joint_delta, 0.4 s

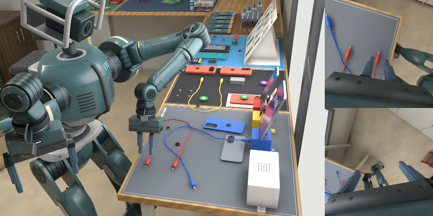R joints 149 70 -119 95 -69 115 -125, 374 -420 314, 0 -1 -100, -50 -86 1, 110. L joints 109 26 -113 134 -100 54 -140, 296 15 59, 10 -29 -95, -94 -35 0, 28. Torso joints 330. Base. Camera 936 -747 818, -50 69 -51, 83 55 -7

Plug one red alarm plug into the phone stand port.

L465489475488445491517500 B500500500
